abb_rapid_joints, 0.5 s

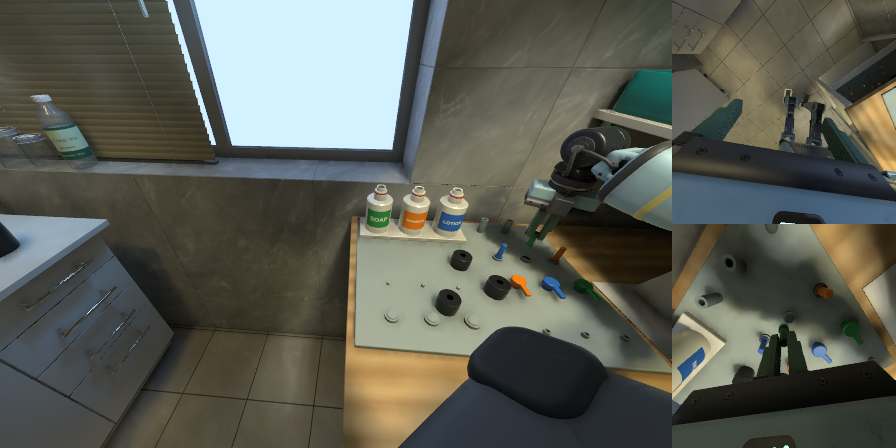R joints 144 103 -100 87 -96 101 -128, 320 -695 100, 1 0 -100, -93 -37 -1, 11. L joints 15 136 53 113 141 -95 53, 362 236 351, 0 0 -100, 0 -100 0, 110. Torso joints 340. Base. Head -33 36. Camera 209 -48 456, 68 -44 -59, -54 -84 0
T_ROB_R: MoveAbsJ [144.5,102.6,-100.5,86.7,-95.5,101.1,-128.0], vmax, fine, tool0;
T_ROB_R: g_MoveTo 10.8;
T_ROB_L: MoveAbsJ [15.2,135.5,53.4,112.5,140.9,-94.6,53.2], vmax, fine, tool0;
T_ROB_L: g_MoveTo 110.0;
Set_torso [340.2];
Set_base [0.0,0.0,0.0];
Set_head [-32.9,36.5];

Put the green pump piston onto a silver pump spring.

T_ROB_R: MoveAbsJ [144.0,90.7,-94.7,86.2,-91.4,107.4,-116.6], vmax, fine, tool0;
T_ROB_R: g_MoveTo 8.3;
Set_base [-0.3,0.0,0.0];
